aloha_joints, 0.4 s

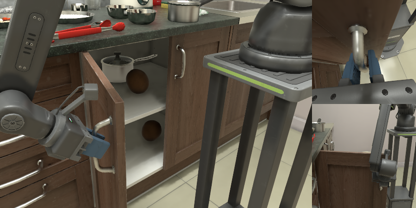R joints -58 73 82 157 -73 -11, 195 270 714, -4 -77 -63, -100 6 -1, 18. Camera -259 450 1052, 73 -52 -45, -57 -82 3
[-1.015, 1.273, 1.437, 2.743, -1.276, -0.198, 0.20]

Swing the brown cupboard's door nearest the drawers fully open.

[-1.022, 1.259, 1.438, 2.745, -1.276, -0.204, 0.32]
